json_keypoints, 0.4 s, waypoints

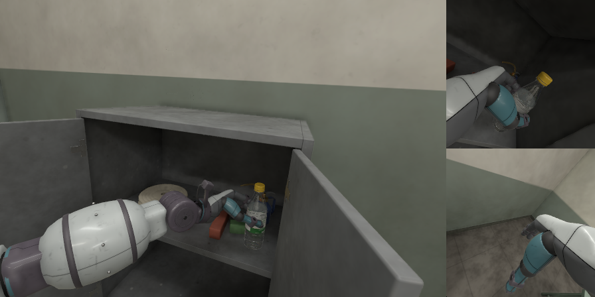R 772 20 1208, 0 0 -100, 100 0 0, 119, tips 21 -14 152, 30 130 154, 6 130 155. L 671 594 631, 87 -30 -38, -33 -94 0, 50, tips 21 -22 153, 30 -92 154, 6 -94 154. Camera 409 96 986, 26 93 -26, 96 -25 7
{"right": {"points": [772.2, 19.9, 1327.8, 702.7, 19.8, 1207.8, 841.7, 19.9, 1207.8], "thumb": [21.3, -13.6, 151.9], "index": [30.0, 129.6, 153.6], "middle": [5.7, 130.2, 154.5]}, "left": {"points": [566.3, 630.4, 676.7, 659.6, 560.8, 631.3, 682.7, 626.9, 631.4], "thumb": [21.4, -22.3, 152.9], "index": [29.8, -91.8, 154.4], "middle": [6.1, -93.6, 154.5]}}

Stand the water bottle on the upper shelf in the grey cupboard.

{"right": {"points": [771.7, 19.4, 1328.2, 702.2, 19.4, 1208.2, 841.2, 19.4, 1208.1]}, "left": {"points": [584.8, 641.5, 644.1, 681.5, 580.5, 598.6, 698.9, 632.7, 598.7], "thumb": [23.6, -41.4, 149.8], "index": [29.6, -79.9, 152.4], "middle": [5.6, -86.7, 152.6]}}
